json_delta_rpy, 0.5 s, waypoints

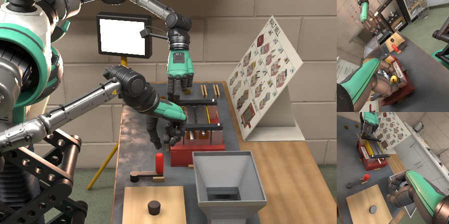R 414 -269 203, 0 0 -100, 82 57 0, 18, tips 15 31 124, 23 63 125, 6 64 125, -10 40 66, -21 39 60. L 453 70 146, 1 -1 -100, 3 100 -1, 16, tips 17 -30 124, 24 -61 125, 7 -63 125, -10 -42 56, -22 -42 51. Base. Camera 385 -1299 858, 3 87 -49, 100 -4 0

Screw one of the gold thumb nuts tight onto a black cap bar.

{"right": {"position": {"x": 1.0, "y": -0.6, "z": -0.5}, "rotation": {"roll": 0.1, "pitch": 0.1, "yaw": 0.0}, "thumb": {"thumb_x": 0.0, "thumb_y": 0.6, "thumb_z": 0.0}, "ring": {"ring_x": 0.0, "ring_y": 0.0, "ring_z": 0.1}, "little": {"little_x": -0.5, "little_y": -0.1, "little_z": 0.3}}, "left": {"position": {"x": 2.9, "y": -2.1, "z": 0.5}, "rotation": {"roll": 0.3, "pitch": -0.9, "yaw": -66.8}, "grip": 0.02, "thumb": {"thumb_x": -1.2, "thumb_y": -16.0, "thumb_z": -5.2}, "index": {"index_x": -1.3, "index_y": 6.4, "index_z": -1.9}, "middle": {"middle_x": -0.2, "middle_y": 6.5, "middle_z": -2.6}, "ring": {"ring_x": -0.1, "ring_y": -0.2, "ring_z": -0.1}, "little": {"little_x": 0.4, "little_y": 0.0, "little_z": -0.2}}, "base": {"forward": 0.1, "left": 0.0, "turn_left": 0.0}}
